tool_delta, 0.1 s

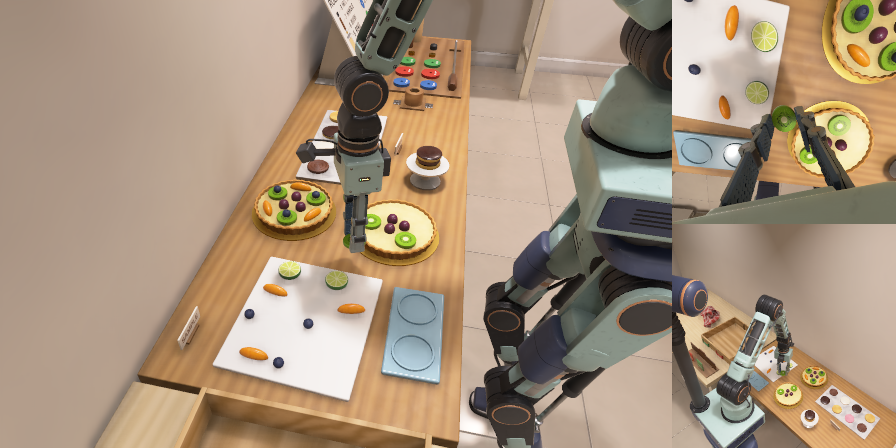R 37 592 660, 0 100 0, -19 0 98, 35. Base. Camera 678, 0 65 76, 100 -1 0

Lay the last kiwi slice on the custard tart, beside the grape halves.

R458531501501499487499 B500500500
